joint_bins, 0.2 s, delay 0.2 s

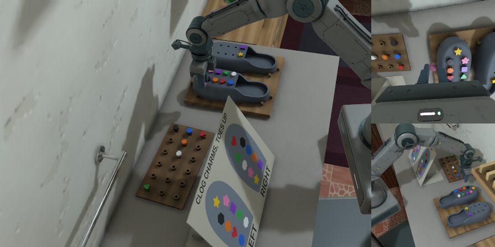R joints 31 46 10 80 -8 55 -1, 609 -254 125, 0 1 -100, -31 -95 -1, 20. Torso joints 592. Base. Camera 564 863 1272, 7 -63 -77, -100 -1 -8

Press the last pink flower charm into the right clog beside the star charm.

144 127 127 127 129 130 110 40 128 128 128 128
